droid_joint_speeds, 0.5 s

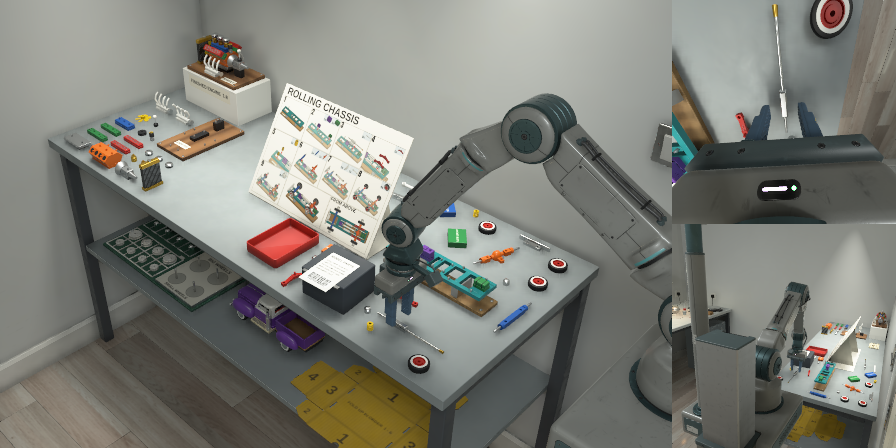R joints -1 53 9 94 -12 34 15, 607 69 36, 0 0 -100, -2 100 0, 39. Torso joints 581. Base. Camera -196 1053 1134, 58 -58 -57, -71 -71 0

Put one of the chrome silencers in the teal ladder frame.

[-0.01, 0.08, -0.02, -0.03, -0.01, -0.06, 0.01, 0.64, 0.000, 0.000, 0.000, 0.000]
